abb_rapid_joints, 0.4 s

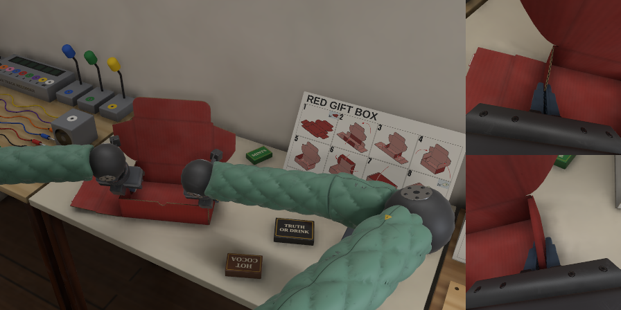R joints 91 45 -107 110 -133 65 -100, 837 -188 26, 59 -3 -81, -3 -100 2, 11. L joints 82 33 -93 105 49 -75 78, 844 41 37, 55 -1 -84, -2 -100 0, 3. Torso joints 591. Base. Camera -173 -366 948, 79 10 -60, 12 -99 -1
T_ROB_R: MoveAbsJ [90.9,45.4,-106.9,110.5,-132.8,65.3,-99.5], vmax, fine, tool0;
T_ROB_R: g_MoveTo 10.9;
T_ROB_L: MoveAbsJ [82.1,33.0,-93.5,105.1,48.7,-75.2,77.5], vmax, fine, tool0;
T_ROB_L: g_MoveTo 2.6;
Set_torso [591.0];
Set_base [0.0,0.0,0.0];

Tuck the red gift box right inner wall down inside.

T_ROB_R: MoveAbsJ [89.8,44.6,-107.6,109.6,-134.7,65.6,-98.1], vmax, fine, tool0;
T_ROB_R: g_MoveTo 24.5;
T_ROB_L: MoveAbsJ [82.1,33.0,-93.5,104.9,48.5,-75.0,77.4], vmax, fine, tool0;
T_ROB_L: g_MoveTo 0.4;
Set_torso [589.5];
